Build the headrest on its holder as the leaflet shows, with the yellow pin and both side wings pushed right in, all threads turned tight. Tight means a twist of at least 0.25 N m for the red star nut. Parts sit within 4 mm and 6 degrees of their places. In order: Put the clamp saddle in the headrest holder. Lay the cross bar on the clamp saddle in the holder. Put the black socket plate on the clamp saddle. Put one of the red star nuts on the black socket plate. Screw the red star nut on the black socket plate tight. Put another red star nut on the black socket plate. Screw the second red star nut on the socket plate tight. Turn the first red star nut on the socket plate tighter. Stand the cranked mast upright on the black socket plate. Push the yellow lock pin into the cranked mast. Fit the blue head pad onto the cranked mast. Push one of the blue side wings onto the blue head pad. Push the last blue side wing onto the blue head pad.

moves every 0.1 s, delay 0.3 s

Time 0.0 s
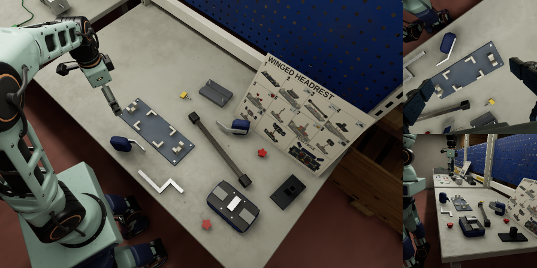C564 R423682373500600500448500585138e426568297

hold
B501500505
B503500519
B505499537
B506499552
B507499558
B508499560
B508499556
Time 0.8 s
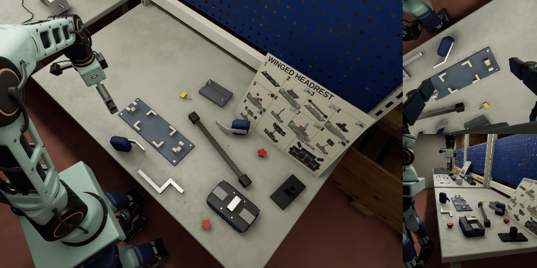C564 R414682375500600500439500580138e425568300

B506500545
B504500529
hold
hold
hold
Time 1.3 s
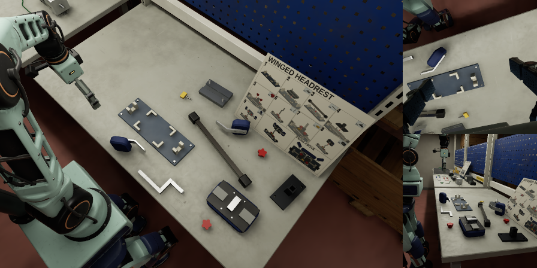C564 R398682376501600500426500567138e423568304

hold
hold
R507502503500502500500
R516505506500506500500
R527509510500510500500
R537512513500513500496
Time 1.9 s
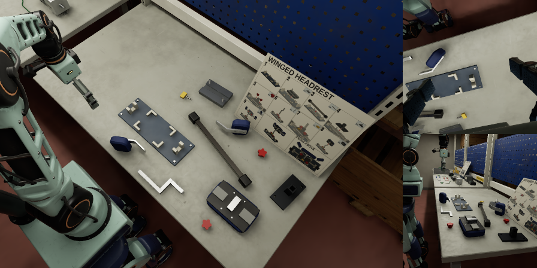C564 R398682376500600500426500567138e423568304

R545515517500516500500
R550516519500518500492
R552517519500519500500
R552517519501518500495
R552517519501518499500
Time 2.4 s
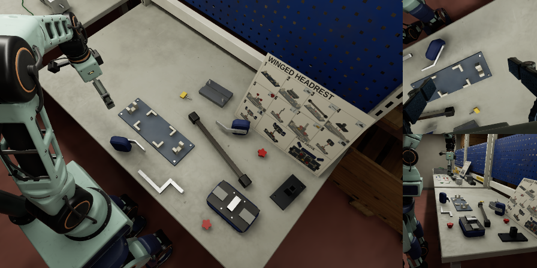C564 R417689384500600500444500583132e430572312

R553517520501519499495
R552517520501519499500
R552517519500519499496
R552517519500519500500e525522519
R553517520501519500497e526524518
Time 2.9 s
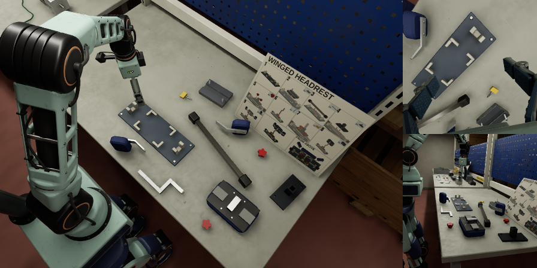C564 R446698394500600500477500597120e442580323

R553517519501518499500e522525518
R551516520501518499500e521527519
R551517520501519499500
R553517520501519499500
R553517520501519499500
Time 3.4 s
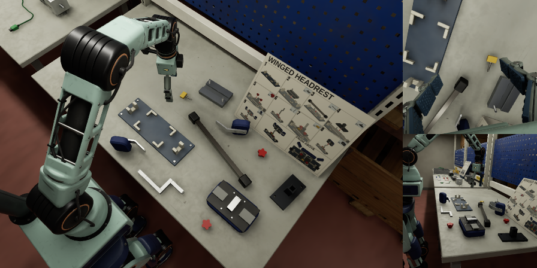C564 R476708405499600499513501599113e455595335

R551517519501518499500
R547516518501517499500
R540513516501514499500
R530510512501511499500
R519507507501507499500
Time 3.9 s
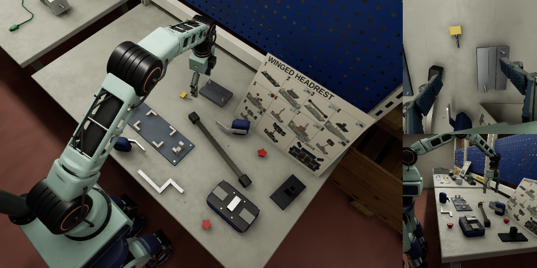C564 R504717416499600499548501588113e466617346

R509502504501503499500
hold
hold
hold
R499507501
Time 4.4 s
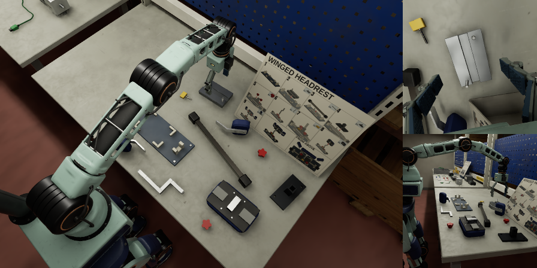C564 R516721420500600500560500580113e469630349

R499516502
R498526502
R499531501
R499531500
R500526500
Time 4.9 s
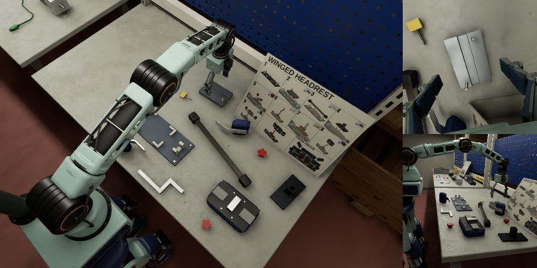C564 R516725421500600500560500580113e469631350

R500517500
R500510500500500499500
hold
R500501500
hold
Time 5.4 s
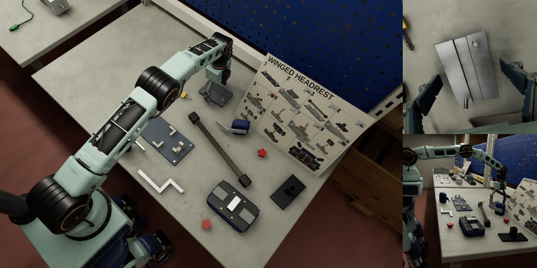C564 R515739421500600500560500580113e470639351

R500500500500500500460
R500500500500500500460
R500500500500500500460
R500500500500500500460
R500500500500500500460
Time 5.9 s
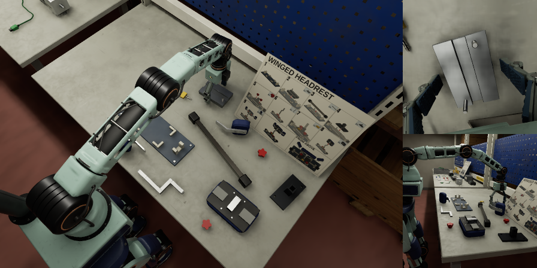C564 R515740421501600500560500580111e470640352

R500500500500500500490
R500500500500500500490
R500500500500500500490
hold
hold
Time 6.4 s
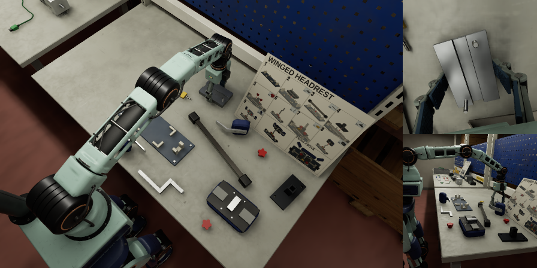C564 R515740421501600500560500580085e470640352

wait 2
R500495500
R498488499
R493478496
R485472490
R475471483500501500500e494450485
R466474476500502500500e489445482
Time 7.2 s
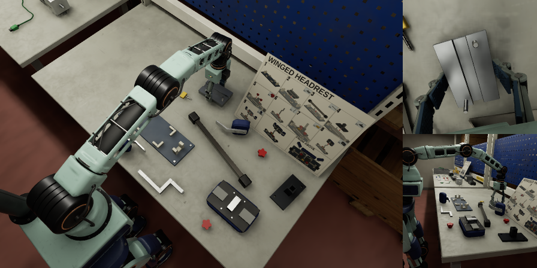C564 R514736420501600500560500580085e469634351

R459480471
R453485467499502501500
R452490466
R452493466499502501500
R451496465499502501500
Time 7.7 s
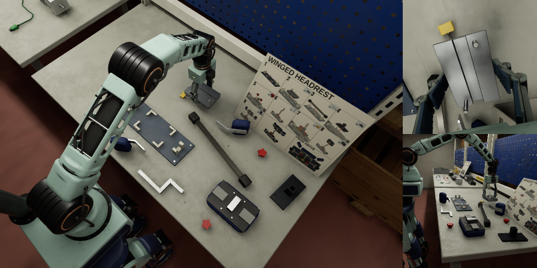C564 R497725408502600501562498579085e464610343

R453498466499502501500
R453502466
R453504467499501501500e481483489
R456506469499502501500e483487492
R463507474499502500500e484491496
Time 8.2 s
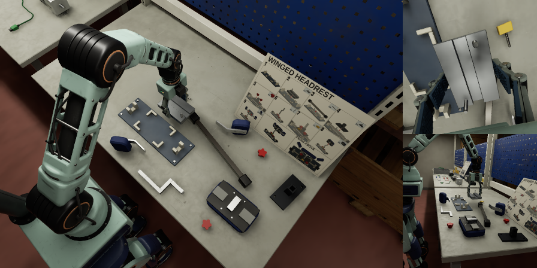C564 R471724389501600501565499576085e450591334

R474506481e489495498
R483504488e493498500
R492501494e497499500
R498499498500501501500
hold
